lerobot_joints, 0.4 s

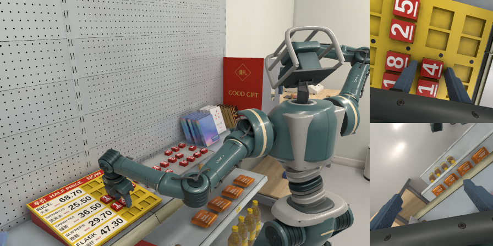R joints -17 136 49 105 139 -97 46, 347 -231 1262, 0 0 -100, 0 100 0, 110. L joints 122 124 -102 82 -91 95 -101, 184 674 970, 30 -17 -94, -85 -50 -18, 50. Torso joints 424. Base. Camera -777 798 1561, 89 -35 -30, -38 -92 -4
{"right_j1.pos": -16.8, "right_j2.pos": 136.2, "right_j3.pos": 49.0, "right_j4.pos": 105.3, "right_j5.pos": 138.9, "right_j6.pos": -96.7, "right_j7.pos": 45.6, "right_grip.pos": 100, "left_j1.pos": 121.9, "left_j2.pos": 124.4, "left_j3.pos": -102.2, "left_j4.pos": 82.0, "left_j5.pos": -90.7, "left_j6.pos": 94.9, "left_j7.pos": -100.7, "left_grip.pos": 45, "t1.pos": 424.1, "forward.pos": 0.0, "left.pos": 0.0, "turn_left.pos": 0.0}

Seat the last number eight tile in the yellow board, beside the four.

{"right_j1.pos": -16.9, "right_j2.pos": 136.1, "right_j3.pos": 49.0, "right_j4.pos": 105.4, "right_j5.pos": 138.8, "right_j6.pos": -96.6, "right_j7.pos": 45.6, "right_grip.pos": 100, "left_j1.pos": 122.1, "left_j2.pos": 124.4, "left_j3.pos": -99.9, "left_j4.pos": 89.2, "left_j5.pos": -91.3, "left_j6.pos": 96.9, "left_j7.pos": -90.7, "left_grip.pos": 45, "t1.pos": 425.0, "forward.pos": -0.1, "left.pos": -0.1, "turn_left.pos": 0.0}
